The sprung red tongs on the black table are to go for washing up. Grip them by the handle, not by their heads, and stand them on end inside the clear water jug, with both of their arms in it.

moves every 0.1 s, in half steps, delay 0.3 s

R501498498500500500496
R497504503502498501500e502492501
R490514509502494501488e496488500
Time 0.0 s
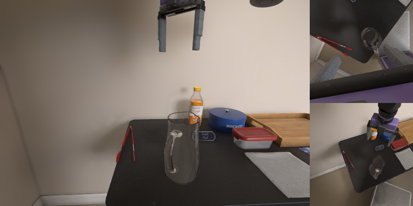C517 R518493366500600500574500433110e598439391

R480526520504490502500
R469538530507486503487
R460552541509482504500
R451566551508476506486
R446574557510474507500
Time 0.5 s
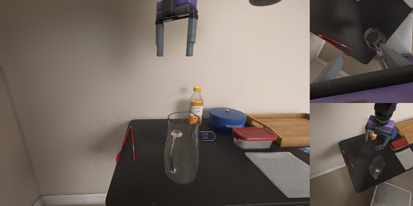C517 R513499371499600503579503438085e596439391

R441578559512472507486
R440580561511472509500
R440580561511472509491
R440580561511472509500
R440580561510472511495
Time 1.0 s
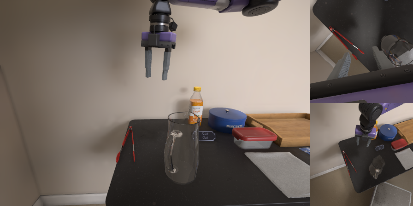C517 R498520387492599510591511460057e588448390

R440580563510472513500
R438580562510472513500
R441576559510474513500
R445570556508476512500
R453562547506480511500
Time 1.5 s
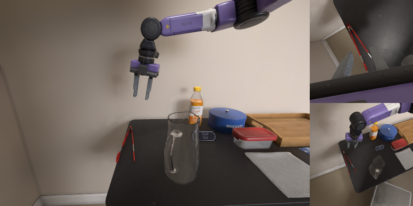C517 R481544405480597515597522487043e578460386

R462550538507484510500
R473534527506488507500
R479520517502492505500
R490510509502496505500
R497500503501498503500
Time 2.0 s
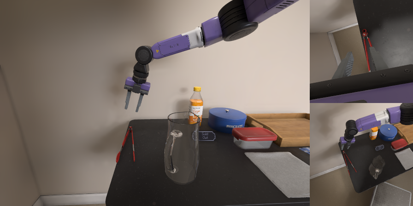C517 R469561418470594515595530506043e566469379

hold
R501496498
hold
R501502498
R501516498e499522497
R501532498e501540498
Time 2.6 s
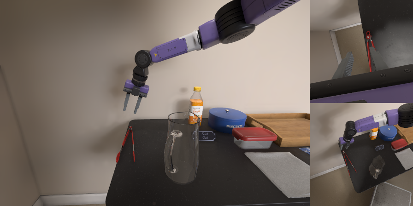C517 R468562419468594514595531508043e565470378

R502544496e499548497
R501548498e495546496
R501544498e497544497
R501536498e498540499
R501528498e501536503
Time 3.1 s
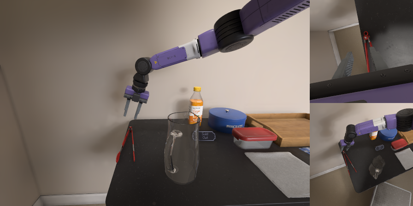C517 R468573419468594514595531508043e564480377

R501518498e504528506
Re503512503
hold
hold
hold
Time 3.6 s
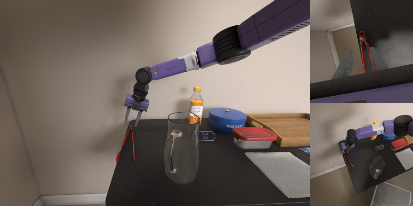C517 R468579418468594514595531508043e565488378

hold
R500506500
R498516504
R498528504
R498534505
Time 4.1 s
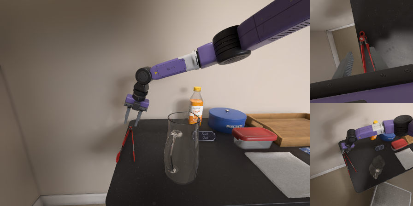C517 R468581419468594514595531508043e564488377

R498534505502500501500
R498530504
R498520504
R497512501500500500460
R500508500501500498460
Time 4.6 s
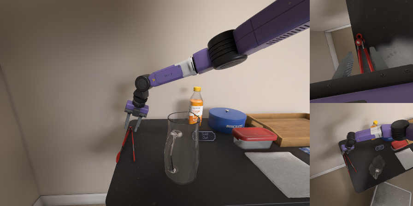C517 R467590421468594515595531508043e558493373

R501504498503500499460
R501500498502502501474
hold
hold
hold
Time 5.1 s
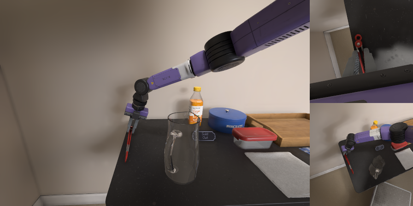C517 R467591421468594515595531508015e556493371

hold
R501490498
R501476498
R501456498
R501438498502500501500
R502424501
R503418499503500499500
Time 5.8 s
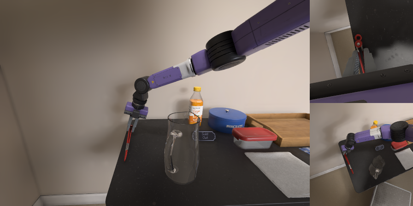C517 R467587421468593516595531508014e559491374

R502414496504500500500
R502414496506498501500
R503414497509494500500
R504412495512488499500
R503410493515482500500e531458520
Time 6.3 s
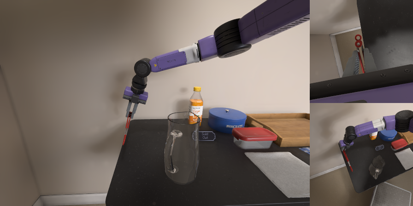C517 R467565421468592521595531510014e568480382

R506410492518476499500
R507410490520474500500
R505410489521472503500
R505410489523470503500e543478512
R507410490522472505500e546494509
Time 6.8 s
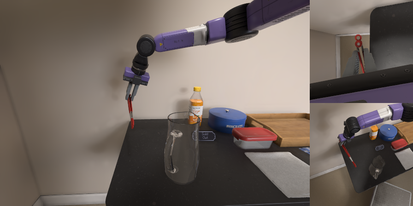C517 R468538419462587531590526535014e577466388

R507410490521472507500e549490508
R505408489520470509500e549476508
R505408489519470511500e547468508
R506410487519470511500e548466506
R510416482520470513500e557474503
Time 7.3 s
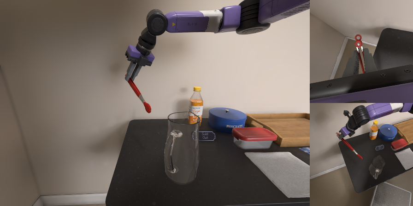C517 R469516417449578536576521562014e589460391

R516424474520470515500e561486501
R524434460517468516500
R535448445516468518500
R546462431515468520500
R553470419514468522500
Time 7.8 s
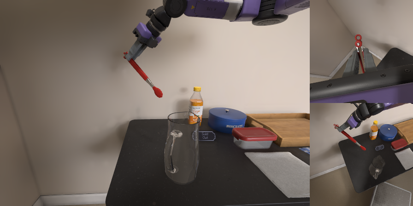C517 R473495411430564532552515584014e606454391

R556476413514468524500
R557478409511466525500
R559478410509466524500
R559478410507466525500
R557480409507464525500e581450464
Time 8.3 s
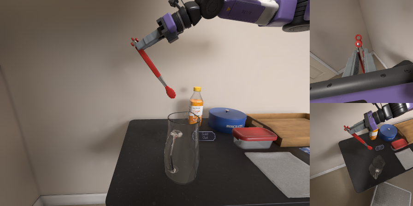C517 R487487389411543515521509597014e633462384

R558480412506464527500e563402471
R560480413502464525500
R560480413500464524500
R551482424499470522500
R541486437499474517500
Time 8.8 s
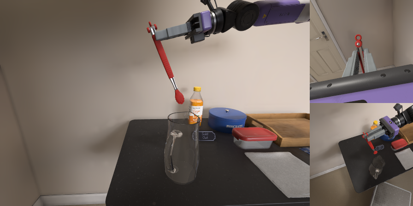C517 R504481365403519487487503599014e653448374

R529490458499480513500
R518494475499488508500
R507498488
R502498495
hold
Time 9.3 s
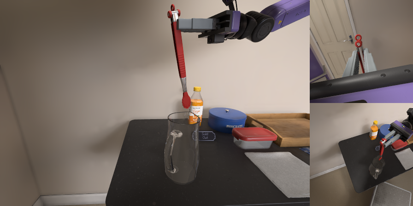C517 R514478350406504466466500594014e655438372

hold
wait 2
R498498499
R498496499
R499496497
hold
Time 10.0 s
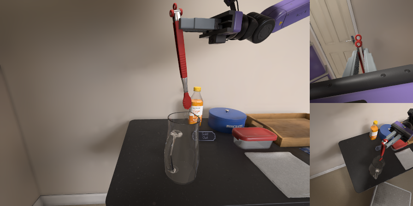C517 R514478350406504466466500594014e655438372

hold
hold
R501512498
R501528498
R501546498
R499562497
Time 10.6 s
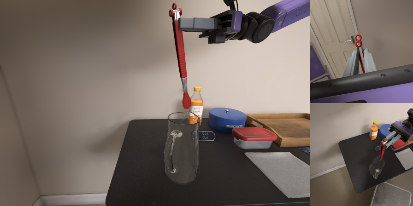C517 R514479349406504466466500594014e655439372

R499576497502498501500
R501584498
R501588498
R501588498
R501588498
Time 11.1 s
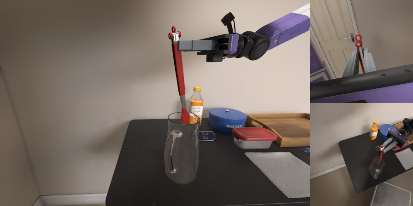C517 R514495350406503466466499594014e652454375

R501586498e481554505
R499578497e479550504
R498568499e482544501
R501554498
R501542498
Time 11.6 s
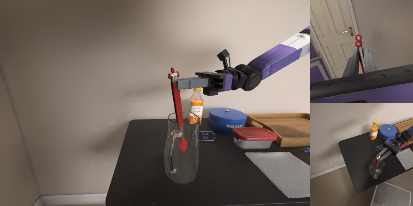C517 R514521349406503465465499594014e648471376

R500528500
R501518498
R501510498
R501504498
hold
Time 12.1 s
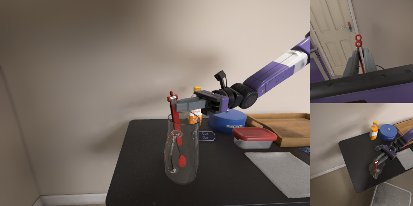C517 R514534350406504466465500594014e645478375

hold
R500504500500502500532
hold
R507502503
R517494505
R526486509
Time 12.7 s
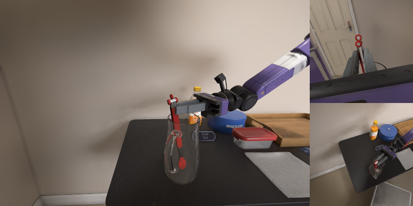C517 R514534349406503466466500594014e645479375

R536480512
R546470514
R554462517
R557456520
R557450520
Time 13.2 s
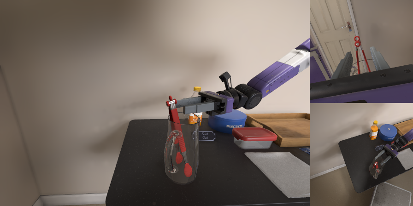C517 R521532352406504466466500594046e651472373

R550452515
R539460511e520448489
R526472509e510464498
R517482505
R508490501
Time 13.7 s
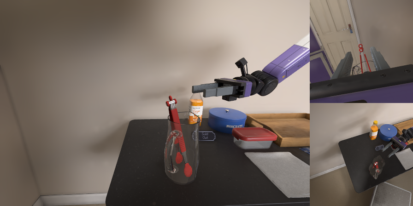C517 R536520357406504467466500594046e659455370

hold
hold
hold
hold
hold
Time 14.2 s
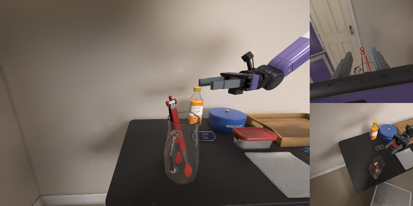C517 R539517359406504466466500594046e660452369

hold
hold
hold
hold
hold
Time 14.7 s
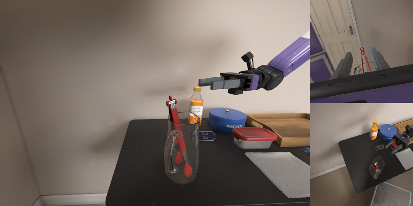C517 R539517359406504466466500594046e660452369

hold
hold
hold
hold
hold
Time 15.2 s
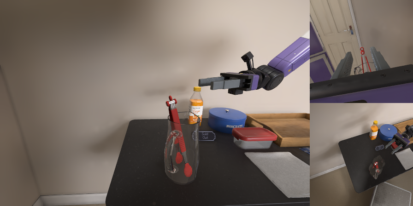C517 R539517359406504466466500594046e660452369

done
